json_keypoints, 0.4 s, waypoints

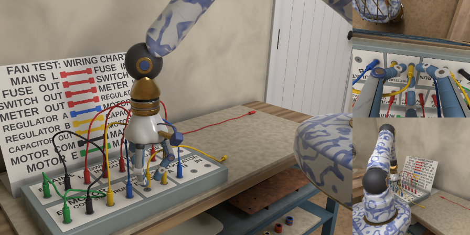R 388 387 87, 0 -1 -100, 40 91 0, 24, tips 0 -20 146, 17 10 146, -17 10 146. Base. Camera -167 764 461, 73 -60 -34, -64 -77 0
{"arm": {"points": [387.7, 388.1, 206.6, 378.8, 367.4, 86.7, 396.6, 407.6, 86.5], "thumb": [0.0, -20.1, 146.4], "index": [17.1, 9.9, 146.3], "middle": [-17.5, 10.0, 146.3]}, "base": [0.0, 0.0, 0.000]}

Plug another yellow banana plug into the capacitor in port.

{"arm": {"points": [389.8, 386.3, 209.3, 383.5, 371.0, 89.4, 396.6, 400.5, 89.3], "thumb": [0.0, -13.0, 146.4], "index": [11.7, 7.1, 146.4], "middle": [-12.0, 7.2, 146.4]}, "base": [-0.1, 0.0, 0.001]}
